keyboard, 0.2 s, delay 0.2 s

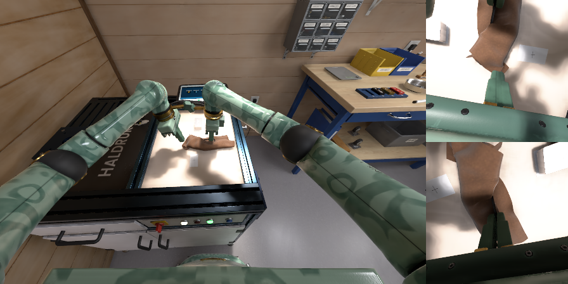R -8 451 423, -6 100 1, 3 -1 100, 4. L -131 433 398, 27 96 -1, -2 0 -100, 0. Base. Head 0 49. Camera 1388, 0 75 66, 100 0 0

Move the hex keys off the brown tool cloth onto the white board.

R> r4 w1 z2
